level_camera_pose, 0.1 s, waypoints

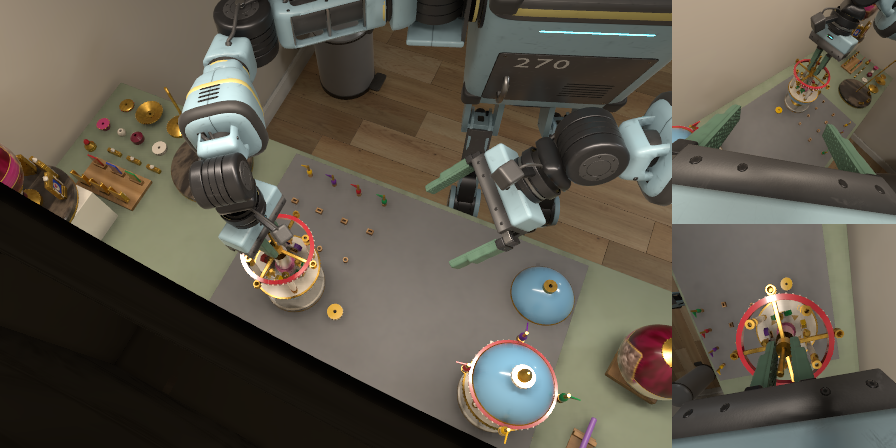R -184 822 337, 16 99 -7, -45 1 -89, 18. L 94 684 305, -75 64 -16, -20 0 98, 110. Base. Camera 1051, -9 91 41, 100 9 0
R454705334516599493455501411018 L524671326425564484480500598110 B500500500

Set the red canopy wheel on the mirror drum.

R454706334515599494456502410013 L523671326
